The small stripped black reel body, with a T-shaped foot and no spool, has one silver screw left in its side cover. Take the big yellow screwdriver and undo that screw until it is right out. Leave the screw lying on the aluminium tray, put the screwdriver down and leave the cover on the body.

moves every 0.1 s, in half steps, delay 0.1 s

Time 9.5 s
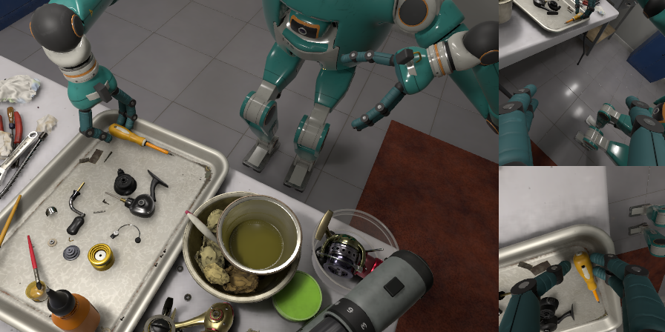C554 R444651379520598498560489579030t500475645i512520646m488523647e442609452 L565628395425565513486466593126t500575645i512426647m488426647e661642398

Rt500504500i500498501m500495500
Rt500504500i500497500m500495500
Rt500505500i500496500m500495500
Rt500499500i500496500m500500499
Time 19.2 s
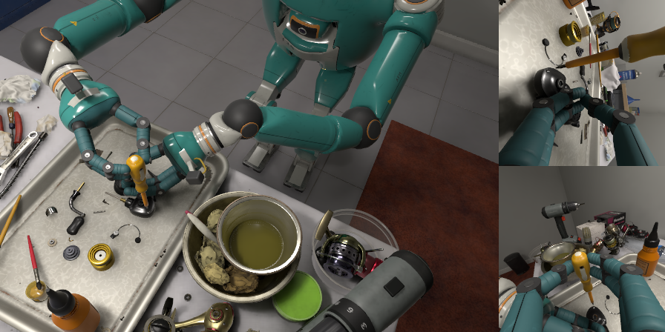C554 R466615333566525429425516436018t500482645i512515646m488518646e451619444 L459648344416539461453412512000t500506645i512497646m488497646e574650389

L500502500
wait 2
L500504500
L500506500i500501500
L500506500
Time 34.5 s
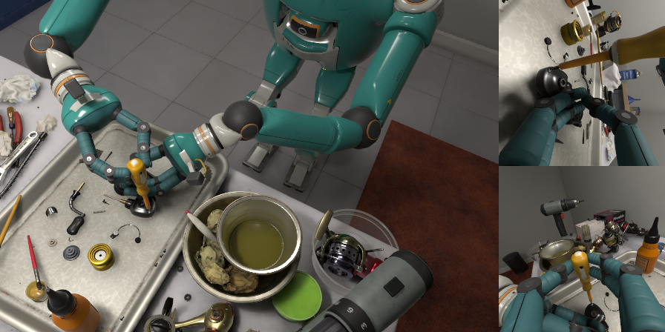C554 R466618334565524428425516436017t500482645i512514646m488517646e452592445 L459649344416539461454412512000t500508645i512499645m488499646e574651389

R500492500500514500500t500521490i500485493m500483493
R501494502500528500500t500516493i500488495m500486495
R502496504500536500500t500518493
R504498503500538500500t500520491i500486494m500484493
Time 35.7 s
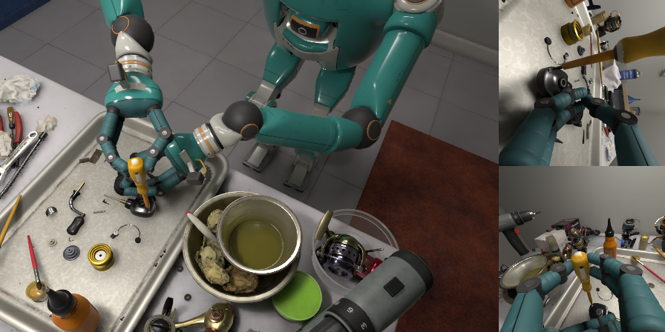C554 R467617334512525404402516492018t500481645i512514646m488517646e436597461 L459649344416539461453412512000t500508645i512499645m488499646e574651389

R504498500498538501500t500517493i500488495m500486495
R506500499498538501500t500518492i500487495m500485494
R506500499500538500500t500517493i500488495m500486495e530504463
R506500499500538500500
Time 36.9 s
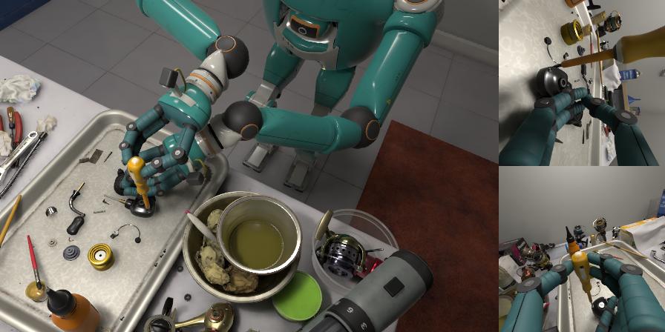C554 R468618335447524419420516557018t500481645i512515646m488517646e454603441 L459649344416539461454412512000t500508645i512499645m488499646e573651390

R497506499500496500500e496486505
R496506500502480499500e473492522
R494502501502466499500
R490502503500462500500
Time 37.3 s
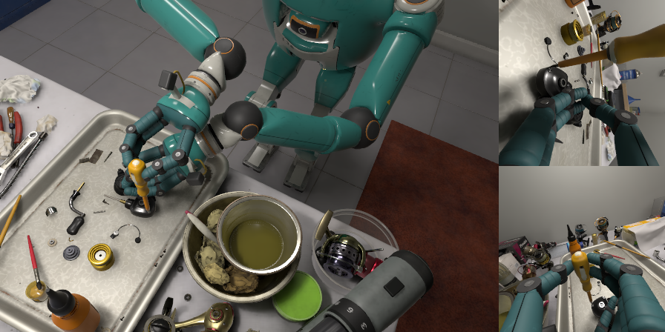C554 R468619334452525416416516552018t500481645i512515646m488517646e452600443 L459649344416539461454412512000t500508645i512499645m488499646e573651390

R492504502500462500500t500519492i500487495m500485494
R493502499500460500500t500521491i500485494m500483493e458510544
R492502498500460500500t500523489i500483493m500481492
R493502499502460499500t500524489
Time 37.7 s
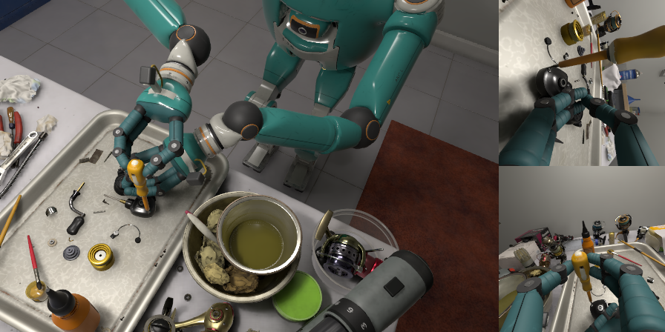C554 R467619334478524406405516526018t500482645i512515646m488517646e441601453 L459649344416539461454412512000t500508645i512499645m488499646e573651390

R493504499502460499500
R493504499500462500500t500523489
R495504498500462500500
R495504496500462500500
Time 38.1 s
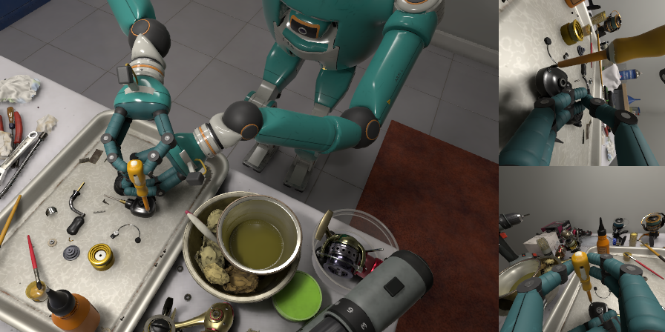C554 R467619334506525403401516498017t500482645i512515646m488517646e436599460 L459649344416539461454412512000t500508645i512499645m488499646e574651390

R494504497500462500500
R492502498500462500500e539426476
R491502496502462499500
R495500496502462499500t500520491i500485494m500483493
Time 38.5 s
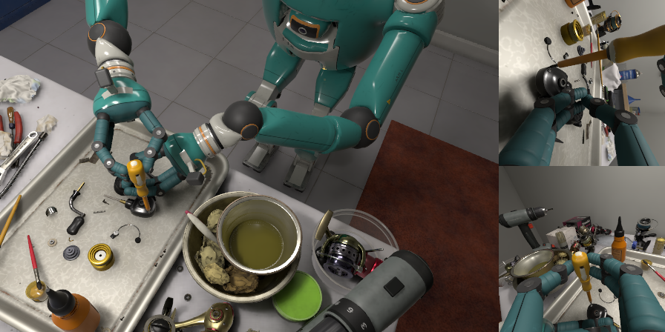C554 R466619334534524409406516469017t500482645i512515646m488517646e441585459 L459649344416539461454412512000t500508645i512499645m488499646e573651390

R496500497500462500500t500517493i500487495m500485494
R498502496500462500500t500516494i500488496m500486495
R498502496502464499500
R502502499501478502500t500517493i500487495m500485494
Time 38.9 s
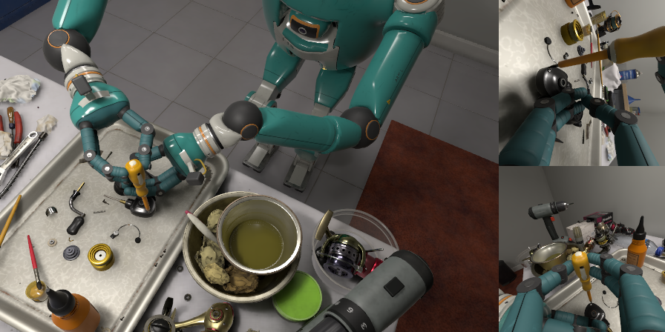C554 R465619334558524422419516444018t500482645i512515646m488517646e448587450 L459649344416539461454412512000t500508645i512499645m488499646e573651390

R502502499500492500500t500520491i500485494m500483493
R500502500t500522490i500483493m500481492
Rt500524489m500480492
R500500500
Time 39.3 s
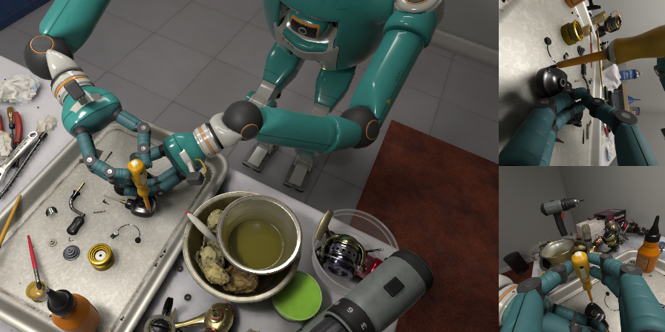C554 R466619334566525429425516436017t500482645i512514646m488517646e452593445 L459649344416539461454412512000t500508645i512499645m488499646e573651390

R500496500t500523489
R500492500
R499488498
R499488498t500518493i500487495m500485494
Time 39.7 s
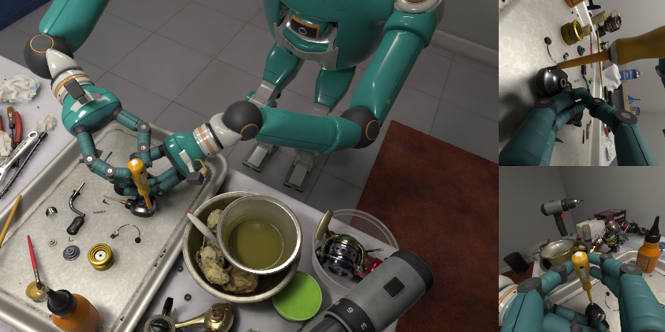C554 R466618334566525429425516436017t500482645i512515646m488517646e452592445 L459649344416539461454412512000t500508645i512499645m488499646e573651390

Rt500516493i500488495m500486494
R500498500
hold
hold
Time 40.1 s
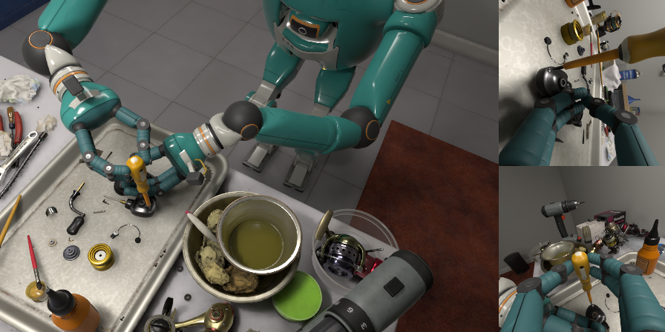C554 R466616334566525429425516436018t500482645i512515646m488517646e452591445 L459649344416539461454412512000t500508645i512499645m488499646e573651390

hold
R502502499499514503500
R504504503498528505500 L499508498
R506502506498534505500t500519492i500486494m500484494
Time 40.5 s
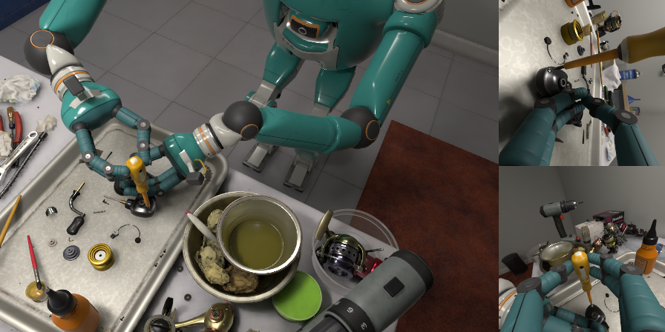C554 R466617333562525426422516439018t500482645i512515646m488517646e451589447 L459649344416539461454412512000t500508645i512499645m488499646e573651390

R505502504501536502500t500521490i500484493m500482493
R504502503500538500500t500517493i500488495m500486495
R503502501500538500500t500516493 L501508497
R504504500503536501500
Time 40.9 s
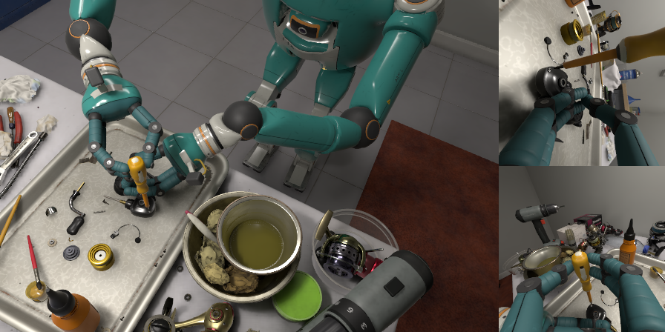C554 R467617334540525412408514462017t500482645i512515646m488517646e444581457 L459649344416539461454412512000t500508645i512499645m488499646e573651390

R505504502503536501500e464566518
R504502503500536500500e470572507
R498500501498538501500t500519492i500486494m500484494
R504496498498538501500t500516494i500488495m500486495
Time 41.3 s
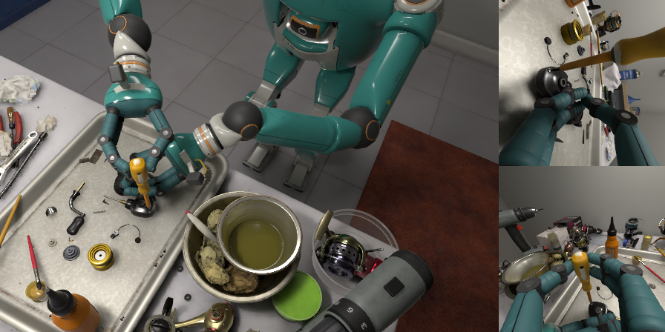C554 R467618335514526405402514489018t500482645i512515646m488517646e437593461 L459649344416539461454412512000t500508645i512500645m488499646e573652390

R505498497500538500500t500519492i500486494m500484494
R504500500500538500500
R504502500500538500500t500516494i500488496m500486495
R506502499500536500500t500517493i500487495m500485494e537490459
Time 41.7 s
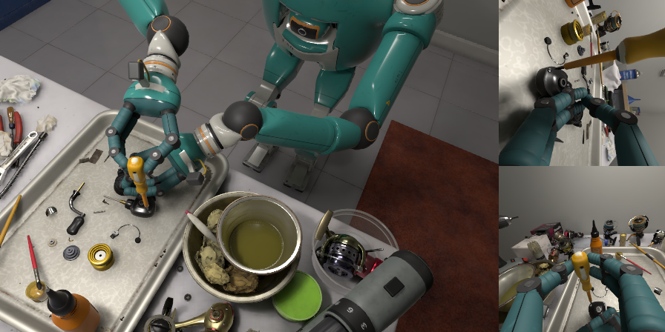C554 R467617335487526404402513517018t500482645i512515646m488517646e439599456 L459649344416539461454412512000t500508645i512500645m488499646e573652390

R508500498498536501500t500520492i500485494m500483494
R505498497498538501500t500517493i500487495m500485495
R505504497500538500500
R505500497500530500500t500518492i500486494m500484493
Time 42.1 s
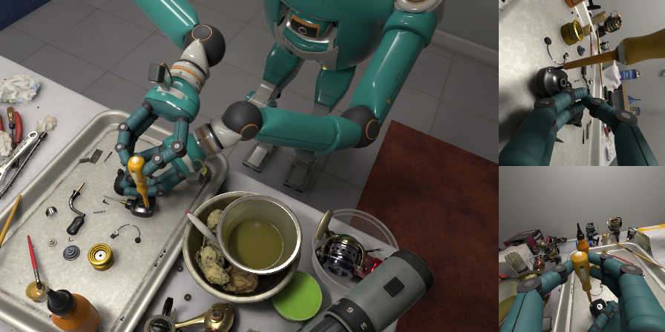C554 R468617335461525412411514543018t500482645i512515646m488517646e448598447 L459649344416539461454412512000t500508645i512500645m488499646e573651390

R502504499501520502500
R500506500500510500500t500516494i500488495m500486495
R500506500500504500500m500486495
R499508498
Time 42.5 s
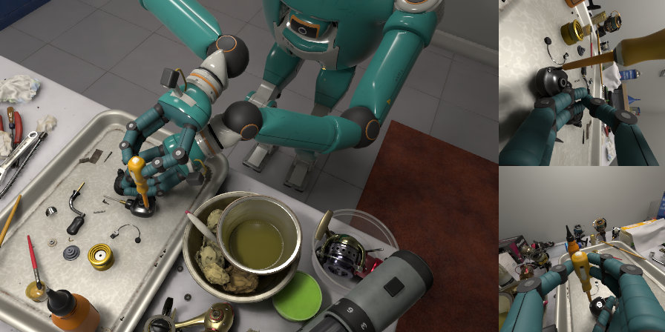C554 R469618335447525419419514557018t500482645i512515646m488517646e454598442 L459649344416539461454412512000t500508645i512500645m488499646e573651390

R499510498
hold
hold
hold
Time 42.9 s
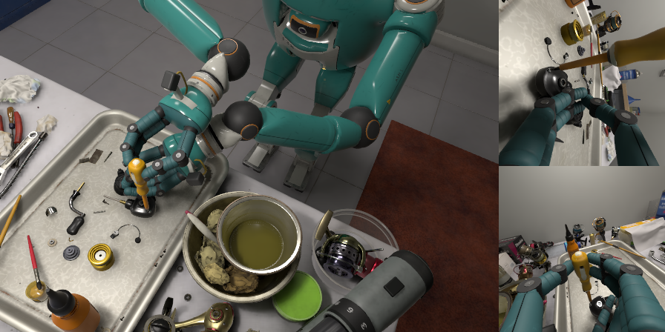C554 R469619335447525419419514558018t500481645i512515646m488517646e455599441 L459649344416539461454412512000t500508645i512499645m488499646e573651390

R499498498
R500492500t500518493i500487495m500485494
R503492501t500516493i500488495m500486494
R505498502
R504504500m500486495
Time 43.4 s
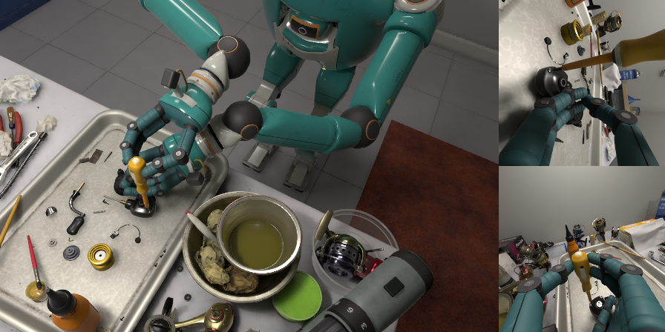C554 R469618335447525419419514558018t500481645i512515646m488517646e455599441 L459649344416539461454412512000t500508645i512500645m488499646e573651390

R502506499
R499506498
R499508498
hold
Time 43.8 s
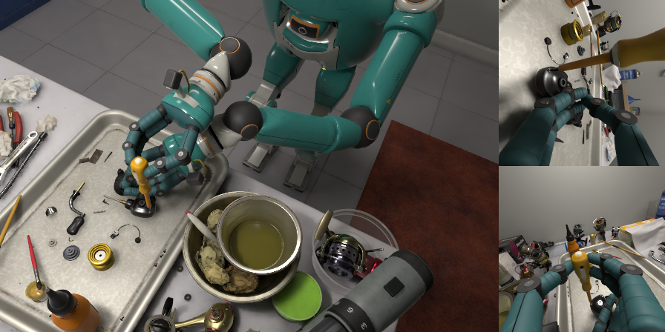C554 R469618335447525419419514558018t500481645i512515646m488517646e455599441 L459649344416539461454412512000t500508645i512500645m488499646e573651390

Rt500519492i500486494m500484494
Rt500521491i500484493m500482493
Rt500523489i500482492m500481492
hold
R500500500
R499496498
hold
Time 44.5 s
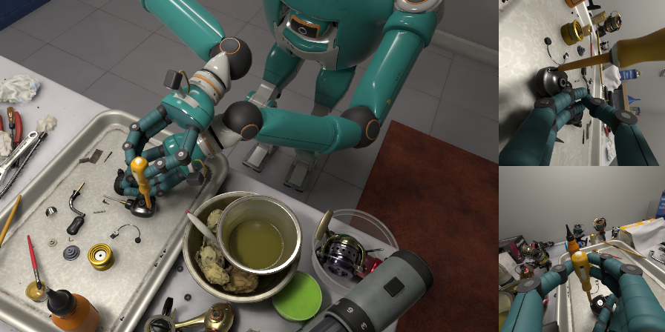C554 R469618335447525419419514558017t500482645i512515646m488517646e455599441 L459649344416539461454412512000t500508645i512500645m488499646e573651390

Rt500518493i500487495m500485494
R499502498t500516494i500488495m500486495
R499504498
R499506498
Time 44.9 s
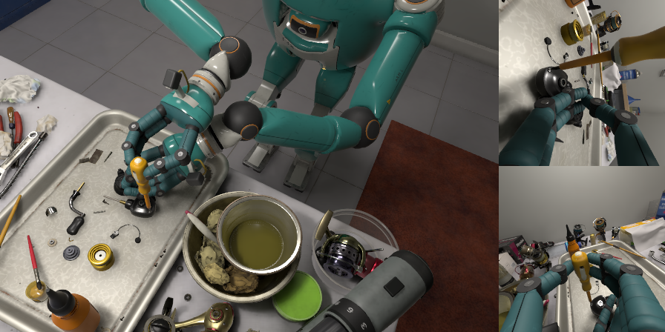C554 R469618335447525419419514558018t500481645i512515646m488517646e455599441 L459649344416539461454412512000t500508645i512500645m488499646e573651390

R500508500
hold
Rt500518493i500487495
Rt500520491i500485494m500484493
Rt500522490i500483493m500482493
R497506499502498499500t500524489m500481492
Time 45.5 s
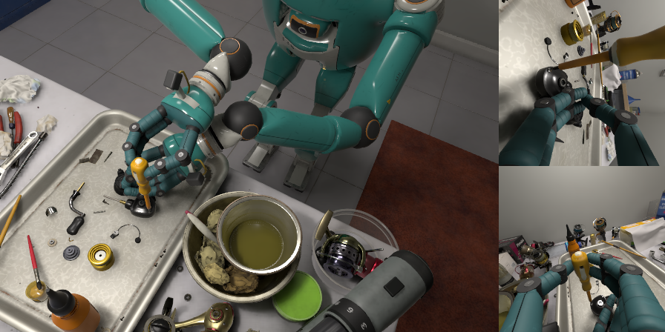C554 R469618335447525419419514557017t500482645i512514646m488517646e455599441 L459649344416539461454412512000t500508645i512499645m488499646e573651390

R496506500502484499500
R492506502502468499500t500523489e451496540
R490506503502462499500e446496548
R491506500502460499500e453494547 L500508500
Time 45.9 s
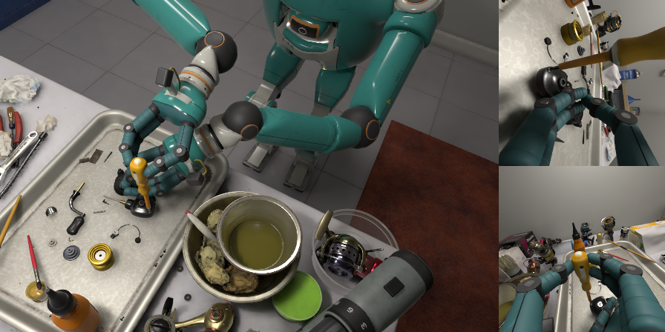C554 R469618335460525412411514544017t500482645i512515646m488517646e450599445 L459649344416539461454412512000t500508645i512499645m488499646e573651390

R491506500500460500500
R491508500500460500500
R491508500502460499500
R490508499502460499500
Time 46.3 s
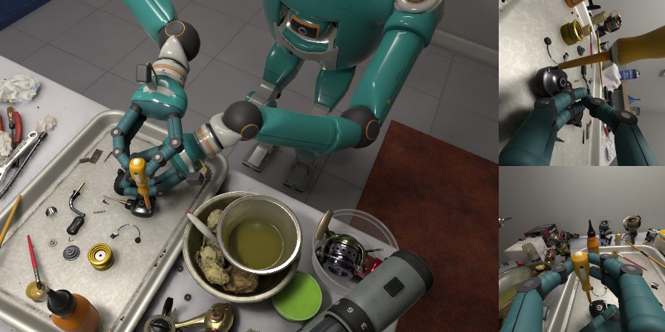C554 R468618335487525404402513517017t500482645i512515646m488517646e441598455 L459649344416539461454412512000t500508645i512499645m488499646e573651390

R492508498502460499500
R492508498502460499500
R493510499502460499500
R492510498500460500500
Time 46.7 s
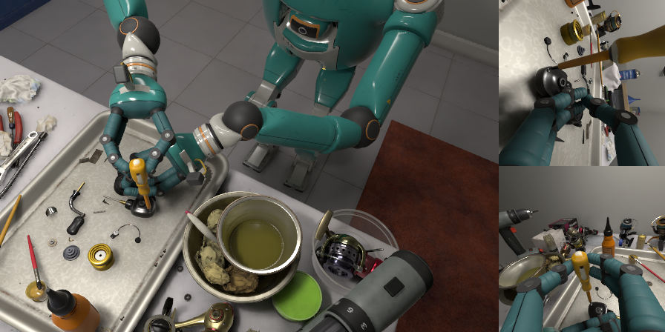C554 R467618335515525405402514488017t500482645i512514646m488517646e437595461 L459649344416539461454412512000t500508645i512499645m488499646e573651390

R491508496500460500500e534440479
R489506497500460500500e538460470
R492506498503460501500e535488465
R494506497503462501500
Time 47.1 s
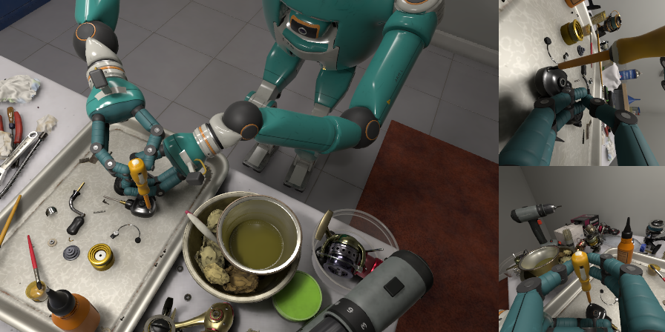C554 R466618334543524413410513459017t500482645i512515646m488517646e443583457 L459649344416539461454412512000t500508645i512499645m488499646e573651390

R495506496503462501500
R495506496500464500500
R499508498500476500500
hold
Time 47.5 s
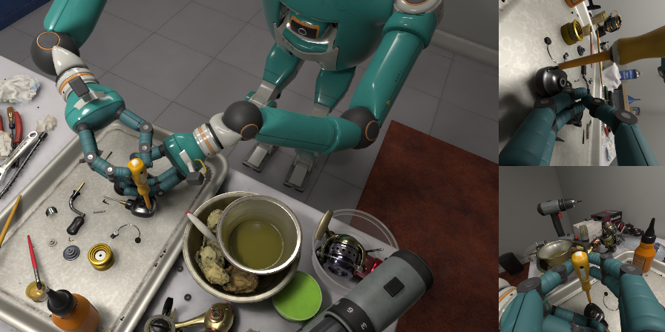C554 R466618334564525427423514437017t500482645i512515646m488517646e450590447 L459649344416539461454412512000t500508645i512499645m488499646e573652390

hold
hold
R499500498
R499494498501502502500
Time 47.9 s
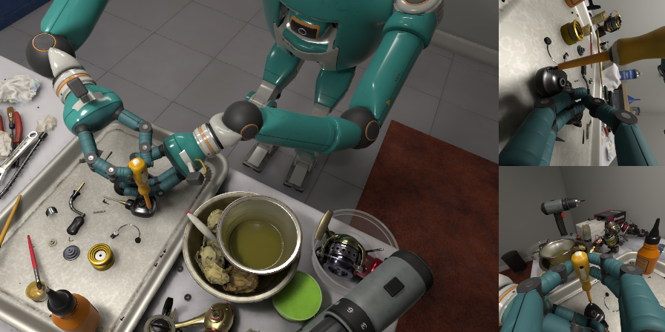C554 R466618334565525428424514436017t500482645i512514646m488517646e451592446 L459649344416539461454412512000t500508645i512499645m488499646e573652390

R503494501501514502500t500521491i500484493m500483493
R504494503500528500500t500516494i500488495m500487495
R505494504500534500500t500517493i500487495m500486495
R505498504500536500500t500516493i500488495m500487495
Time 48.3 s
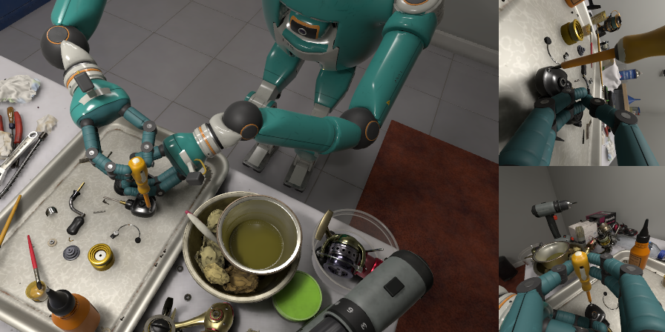C554 R467617334554525420416514447018t500481645i512515646m488517646e448586451 L459649344416539461454412512000t500508645i512499645m488499646e573652390

R504500503500538500500 L501508497
R504502503500538500500
R505504502500536500500
R504504500503534501500
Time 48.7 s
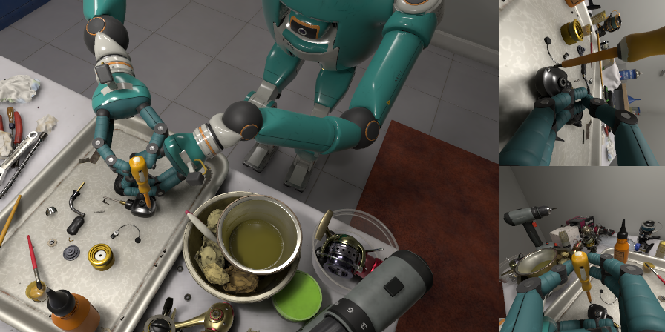C554 R467617335530525408405514473018t500481645i512515646m488517646e442583459 L459649344416539461454412512000t500508645i512499645m488499646e573652390

R503502501503536501500
R503500501500538500500
R502500499497538499500t500519492i500486494m500485494
R504498498498538501500t500516493i500488495m500487495
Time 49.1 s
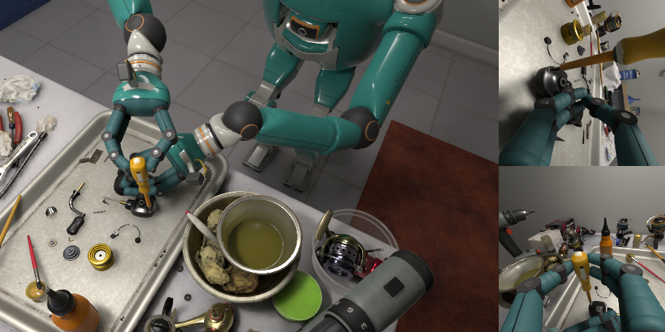C554 R468617335504526404401514499018t500481645i512515646m488517646e437596460 L459649344416539461454412512000t500508645i512499645m488499646e573652390

R506498499500538500500e522508470
R506500499500538500500
R506500499498536501500t500519492i500486494m500485494
R506502499500536500500t500518493i500487495m500486495
